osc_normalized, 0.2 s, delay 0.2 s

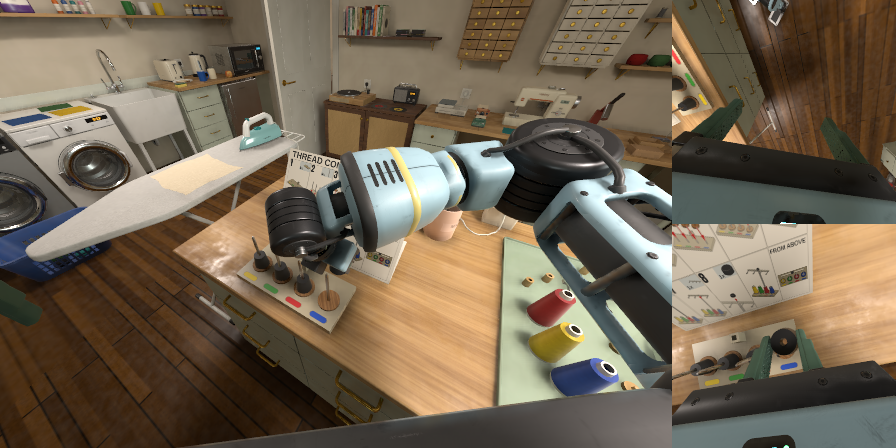R 448 -42 193, 39 -32 -86, -62 -79 1, 33. L 281 396 311, 0 0 -100, -43 90 0, 110. Base. Camera 147 -8 565, 74 -7 -67, -10 -100 0

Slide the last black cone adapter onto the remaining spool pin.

[-0.004, 0.019, -0.008, -0.008, -0.011, 0.006, 0.56, 0.000, 0.000, 0.000, 0.000, 0.000, 0.000, -1.00, 0.000, 0.000, 0.000]
